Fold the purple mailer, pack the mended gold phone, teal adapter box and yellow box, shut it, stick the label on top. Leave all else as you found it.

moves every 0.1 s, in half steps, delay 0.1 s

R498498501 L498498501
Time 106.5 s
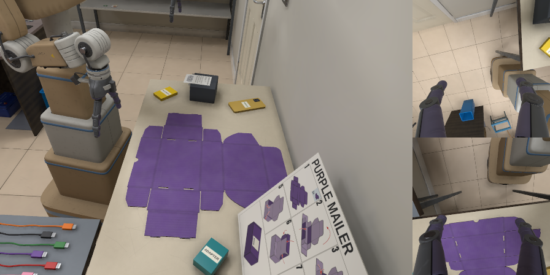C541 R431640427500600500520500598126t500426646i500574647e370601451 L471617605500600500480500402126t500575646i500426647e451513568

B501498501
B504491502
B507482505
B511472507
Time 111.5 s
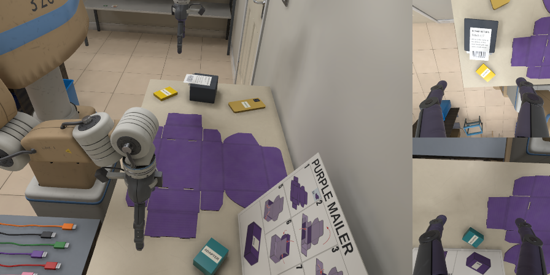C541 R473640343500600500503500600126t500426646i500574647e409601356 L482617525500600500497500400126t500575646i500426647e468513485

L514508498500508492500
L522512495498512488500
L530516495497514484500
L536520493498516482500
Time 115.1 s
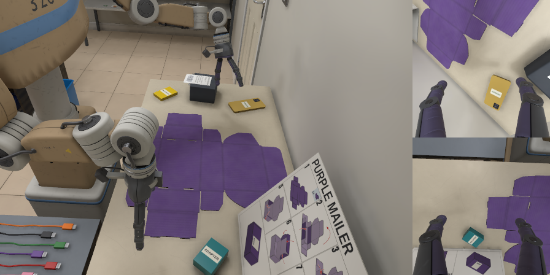C541 R473640343500600500503500600126t500426646i500574647e409601356 L530641491525591466449542575126t500574646i500426647e450580499

L532476494510484459500e462530546
L516462543523504453500e453526578
L487466584546530460500e449518604
L458478593563548474500e449504612
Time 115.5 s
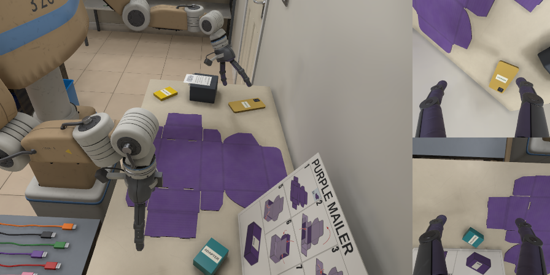C541 R473640343500600500503500600126t500426646i500574647e409601356 L537639492549585482453543577126t500574646i500426647e443586507

L439494572565554486500e453490605
L436502529551548495500e470478585
L452504486528526502500e498472553
L474500458506502505500e526470523
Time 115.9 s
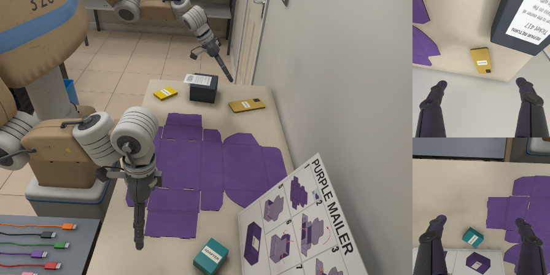C541 R473640343500600500503500600126t500426646i500574647e409601356 L526637506556583499488509599126t500574646i500426647e433586529

L495492451492484502500e540472502
L505490455488478502500e544472494
L505488463488476502500e541472491
L504488472488476502500e537472491
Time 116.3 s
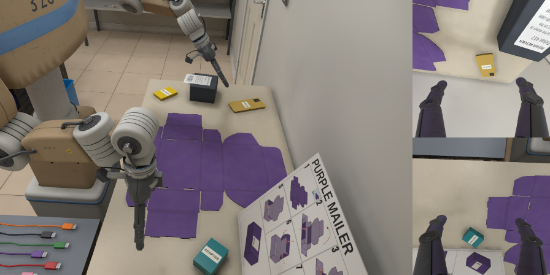C541 R473640343500600500503500600126t500426646i500574647e409601356 L523637497555584502482509598126t500574646i500426647e438580532

L500490481489478499500e533474492
L502492485493480498500e530476495
L501492491496482499500e527478494
L501492496496482499500e523480493
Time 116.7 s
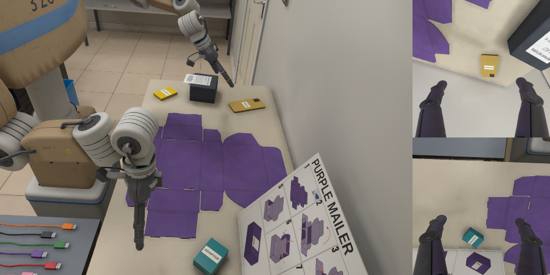C541 R473640343500600500503500600126t500426646i500574647e409601356 L524636493555584505467516593126t500574646i500426647e445575531

L499492498495484497500e519482494
L500494500497486499500e517484495
L501494502497488499500e515486495
L501494502497490499500
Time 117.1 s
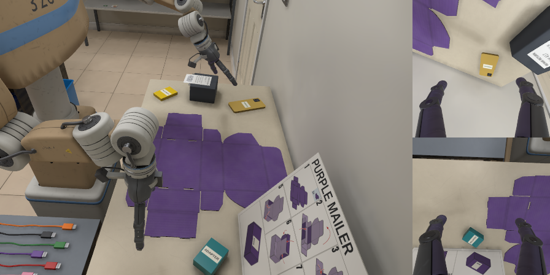C541 R473640343500600500503500600126t500426646i500574647e409601356 L525635492555583509456519588126t500574646i500426647e449571530

L499494503499494498500e508492498
L498494501499496498500e508492498
hold
hold
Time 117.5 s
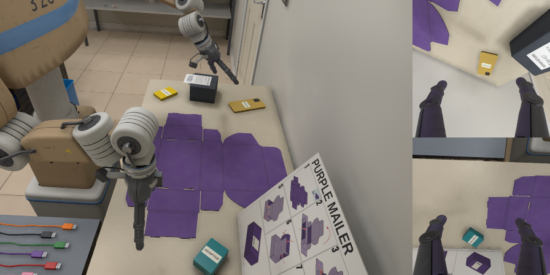C541 R473640343500600500503500600126t500426646i500574647e409601356 L525634493555583511452521585126t500574646i500426647e450569530

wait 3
L496496499
hold
L496496499
hold
hold
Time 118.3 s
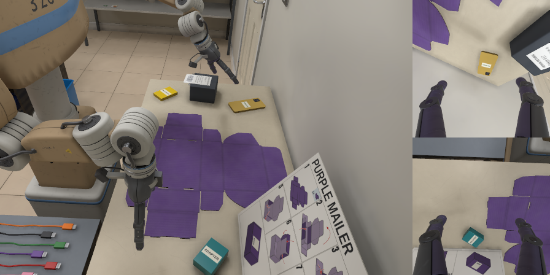C541 R473640343500600500503500600126t500426646i500574647e409601356 L525634493555583511452521585126t500574646i500426647e450569530

R521516514486502481500t500506500i500493500 L486508456498522507500t500493500i500507500
R544532532473502462500t500512500i500488500 L476520411494544514500t500488500i500512500
R558542551474502451500t500511500i500489500 L470524392493554519500t500489500i500511500
R564542564486498448500t500509499i500490499 L467522389493554519500t500491500i500511500
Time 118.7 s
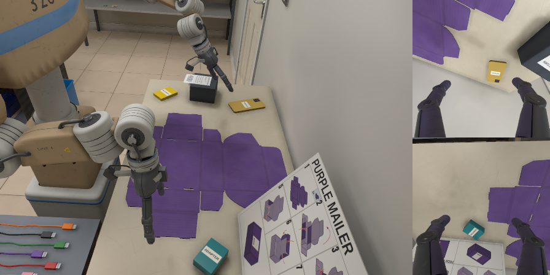C541 R480644347516598487505512599113t500435646i500564647e405601351 L522638481551586499468520593113t500565646i500436647e451570528

R572536568504494453500t500506500i500489500 L468518391493554519500t500494500i500511500
R580524567520490462500t500506500i500489500 L468516399493550519500t500495500i500511500
R588502567531490478500t500506500i500488500 L476508436495532512500t500495500i500511500
R587480565538492494500t500507500i500489497 L489500478497512505500t500493500i500511497
